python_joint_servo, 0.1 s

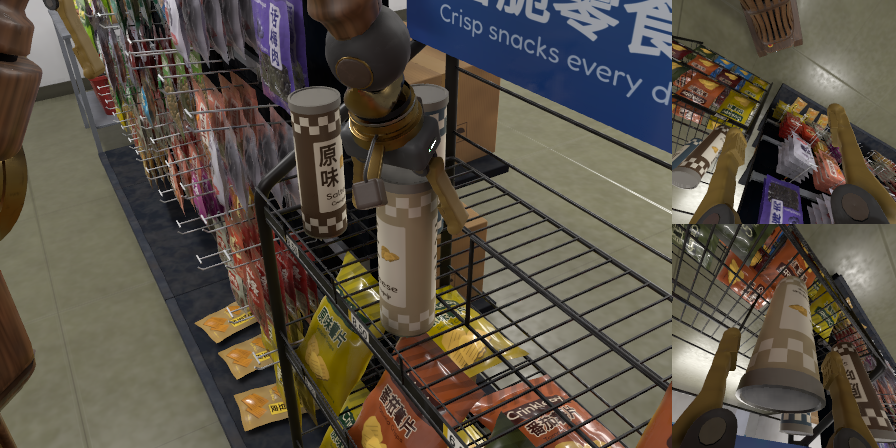R joints 153 18 -33 124 61 -10 -82, 387 -466 162, 33 -9 -94, 25 97 0, 100. L joints 147 -7 40 91 -19 -60 47, 430 -10 285, 0 0 -100, 0 100 0, 100. Torso joints 597. Camera -195 -597 533, 78 29 -55, 31 -95 -7
right.servo_j([2.672, 0.316, -0.578, 2.160, 1.070, -0.175, -1.429])
right.gripper.move(0.100)
left.servo_j([2.571, -0.115, 0.700, 1.584, -0.336, -1.056, 0.829])
left.gripper.move(0.100)
torso.move(0.597)

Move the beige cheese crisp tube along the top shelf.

right.servo_j([2.674, 0.322, -0.573, 2.162, 1.072, -0.167, -1.432])
right.gripper.move(0.065)
left.servo_j([2.570, -0.116, 0.700, 1.583, -0.336, -1.056, 0.828])
